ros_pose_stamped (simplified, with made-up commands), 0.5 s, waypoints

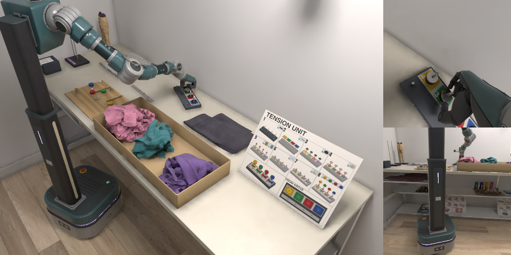R 551 -486 833, -1 0 -100, 92 -39 -1, 21, tips 17 22 106, 17 72 108, 6 43 73, -10 41 64, -22 40 57. Base. Camera -909 -1329 1827, 70 39 -60, 49 -87 0
pose: {position: {x: 0.5509, y: -0.4861, z: 0.8332}, orientation: {x: -0.835, y: -0.551, z: 0.003, w: 0.003}}
gripper: {position: 0.0210}
thumb: {thumb_x: 0.0166, thumb_y: 0.0216, thumb_z: 0.1064}
index: {index_x: 0.0171, index_y: 0.0719, index_z: 0.1076}
middle: {middle_x: 0.0064, middle_y: 0.0434, middle_z: 0.0733}
ring: {ring_x: -0.0098, ring_y: 0.0406, ring_z: 0.0643}
little: {little_x: -0.0219, little_y: 0.0402, little_z: 0.0569}
base: {forward: 0.0000, left: 0.0000, turn_left: 0.000}

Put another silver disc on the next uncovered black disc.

pose: {position: {x: 0.5195, y: -0.4551, z: 0.8882}, orientation: {x: -0.833, y: -0.554, z: 0.003, w: 0.001}}
gripper: {position: 0.0222}
thumb: {thumb_x: 0.0168, thumb_y: 0.0205, thumb_z: 0.1064}
index: {index_x: 0.0171, index_y: 0.0720, index_z: 0.1076}
middle: {middle_x: 0.0064, middle_y: 0.0432, middle_z: 0.0737}
ring: {ring_x: -0.0098, ring_y: 0.0405, ring_z: 0.0657}
little: {little_x: -0.0217, little_y: 0.0397, little_z: 0.0588}
base: {forward: -0.0002, left: 0.0002, turn_left: 0.000}
